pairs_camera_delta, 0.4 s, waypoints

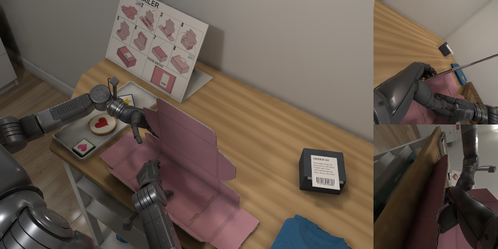R -79 180 1232, 46 20 86, -64 -60 48, 73, tips 14 3 124, 21 90 125, 4 91 125, -13 91 122, -27 93 108. L -102 40 1236, 40 77 -50, -87 14 -47, 77, tips 15 0 124, 21 -93 126, 4 -92 125, -13 -94 122, -27 -95 107. Base. Camera 1047, -1 -68 -74

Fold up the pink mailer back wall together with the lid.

R: position x=-2 y=+11 z=+8 rotation rx=-1.2 ry=-0.5 rz=+0.7 grip=+1 thumb thumb_x=+15 thumb_y=+2 thumb_z=+0 index index_x=+5 index_y=+6 index_z=+0 middle middle_x=+0 middle_y=+0 middle_z=+0 ring ring_x=+0 ring_y=+0 ring_z=+0 little little_x=+0 little_y=+0 little_z=+0 | L: position x=-25 y=+34 z=-7 rotation rx=+15.7 ry=+5.3 rz=-3.8 grip=-1 thumb thumb_x=+0 thumb_y=+0 thumb_z=+0 index index_x=+0 index_y=+1 index_z=+0 middle middle_x=+0 middle_y=+1 middle_z=+0 ring ring_x=+0 ring_y=+3 ring_z=+1 little little_x=+0 little_y=-1 little_z=+0 | base forward=+0 left=+0 turn_left=+0.0
